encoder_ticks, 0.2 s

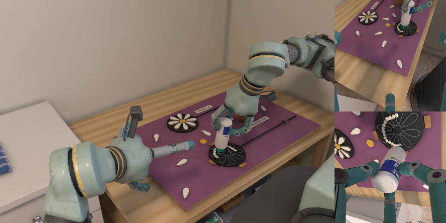R joints 95 40 -75 134 -141 125 103, 431 -149 944, 38 3 -92, -53 82 -20, 33, tips 0 -27 146, 19 10 146, -22 12 146. L joints 47 48 -15 132 -109 91 -93, 417 127 1015, 29 -83 -48, -78 -49 39, 142, tips 0 82 147, 71 -41 147, -71 -41 147. Torso joints 248. Base. Camera 12 445 1430, 64 -57 -52, -68 -73 -3
3127,2503,1198,3577,441,3470,3223,33,0,-27,146,19,10,146,-22,12,146,2588,2593,1876,3547,805,3081,984,142,0,82,147,71,-41,147,-71,-41,147,248,0,0,2048

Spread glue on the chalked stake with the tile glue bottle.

3119,2503,1198,3605,435,3476,3246,19,0,-19,143,18,9,145,-14,2,141,2588,2593,1876,3547,804,3081,984,142,0,82,147,71,-41,147,-71,-41,147,248,0,0,2048
